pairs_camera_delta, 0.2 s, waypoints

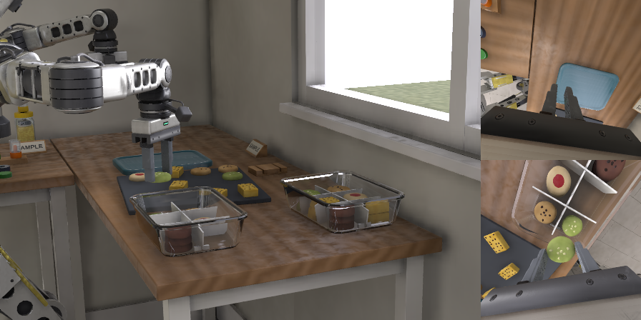R -172 26 1573, 2 97 23, -48 21 -85, 53. L -373 -186 2119, 3 97 23, 93 -11 35, 15. Base. Camera 1268, -3 -97 -22

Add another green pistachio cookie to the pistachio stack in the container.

R: position x=-7 y=+14 z=-32 rotation rx=-0.3 ry=-0.1 rz=+0.1 grip=-1 | L: rotation rx=+0.1 ry=+0.0 rz=+0.0
